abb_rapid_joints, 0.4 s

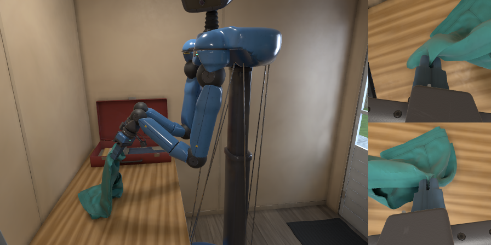R joints -22 3 125 -13 -96 2, 509 -92 329, 56 -1 -83, 22 -96 15, 2. L joints -25 4 124 -14 -96 -11, 510 75 328, 56 0 -83, -42 -86 -29, 4. Torso joints 840. Base. Camera 297 1166 785, -11 -96 -27, -99 12 -2
T_ROB_R: MoveAbsJ [-22.2,3.2,125.4,-12.6,-96.5,1.9], vmax, fine, tool0;
T_ROB_R: g_MoveTo 2.3;
T_ROB_L: MoveAbsJ [-24.8,4.1,124.1,-13.8,-96.5,-11.2], vmax, fine, tool0;
T_ROB_L: g_MoveTo 4.2;
Set_torso [840.3];
Set_base [0.0,0.0,0.0];

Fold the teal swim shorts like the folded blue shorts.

T_ROB_R: MoveAbsJ [-24.6,-4.4,126.2,-12.3,-93.9,5.4], vmax, fine, tool0;
T_ROB_R: g_MoveTo 0.0;
T_ROB_L: MoveAbsJ [-27.2,-3.3,125.0,-13.2,-94.0,-7.4], vmax, fine, tool0;
T_ROB_L: g_MoveTo 0.0;
